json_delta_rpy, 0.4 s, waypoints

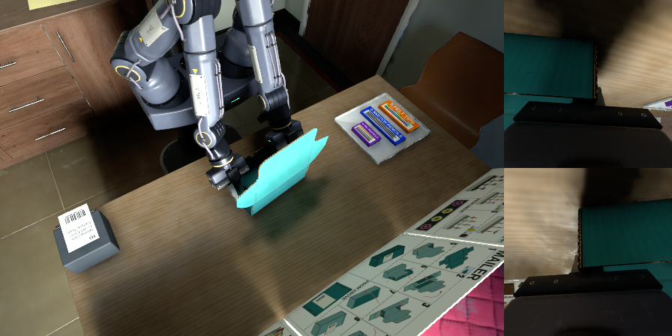R 503 -116 26, 56 7 -83, -11 99 0, 9. L 477 98 24, 54 6 -84, -11 99 0, 10. Base. Camera 865 -319 847, -44 30 -85, 53 85 2

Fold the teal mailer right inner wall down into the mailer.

{"right": {"position": {"x": 0.1, "y": -0.8, "z": -3.7}, "rotation": {"roll": -0.1, "pitch": -0.6, "yaw": -0.7}, "grip": 0.07}, "left": {"position": {"x": 1.1, "y": -0.1, "z": -2.2}, "rotation": {"roll": 0.2, "pitch": -2.0, "yaw": -0.3}, "grip": 0.06}, "base": {"forward": 0.1, "left": 0.1, "turn_left": 0.0}}
